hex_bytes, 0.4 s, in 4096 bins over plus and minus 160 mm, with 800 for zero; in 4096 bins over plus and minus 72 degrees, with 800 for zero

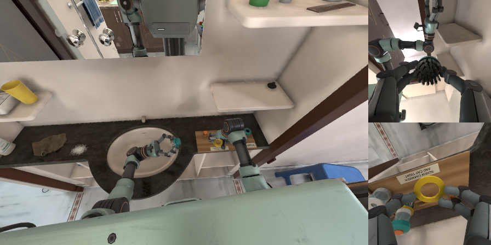R 213 721 369, -5 98 18, -98 -9 17, 45, tips 0 -34 131, 12 34 132, -12 23 128. L -53 593 293, 92 -37 13, -20 -16 97, 39, tips 0 28 145, 12 -28 146, -12 -28 146. Base. Camera 1604, 0 82 58, 100 0 0

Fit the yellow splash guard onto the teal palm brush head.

8ADA4562B6568537E4C41800800800800800800800800800800800800800800800CED800800800800800800800800800800800800
